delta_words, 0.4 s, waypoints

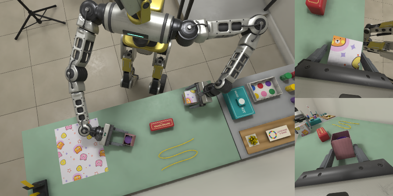R -129 909 -20, 93 29 -23, -23 0 -97, 59. L 241 902 206, -54 84 -9, -16 0 99, 100. Base. Camera 940, 0 97 22, 100 0 0

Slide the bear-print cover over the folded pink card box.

R right 0 tipleft 1 close 5 L left 1 up 1 tipaway 0 close 26 B500500500
